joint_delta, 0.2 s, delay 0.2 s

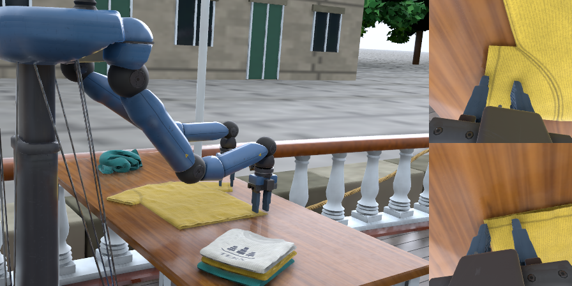R joints -4 32 72 0 -105 95, 620 -176 23, -1 0 -100, -100 1 1, 36. L joints -7 48 44 0 -92 -115, 688 146 23, 0 0 -100, -85 52 0, 36. Torso joints 625. Base. Camera -525 -1586 612, 54 82 -20, 84 -54 6

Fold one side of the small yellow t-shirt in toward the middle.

R500500497500504500500 L500499496500505500500 B500500500
